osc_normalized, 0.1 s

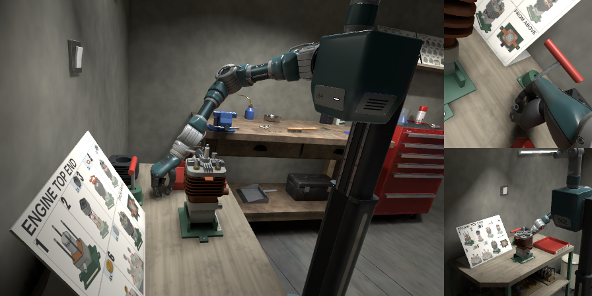R 541 -174 816, -1 0 -100, 91 41 -1, 10, tips 15 29 124, 15 65 126, 7 43 70, -10 41 62, -21 39 57. Base. Camera 574 645 1265, -26 -92 -30, -97 23 12

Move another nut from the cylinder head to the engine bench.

[0.000, 0.000, 0.000, 0.000, 0.000, 0.000, 0.78, 0.000, 0.000, 0.000, 0.000, 0.000, 0.000, 0.001, -0.002, 0.010, 0.000, -0.002, 0.007, 0.000, 0.000, 0.000, 0.000, 0.000, 0.000]
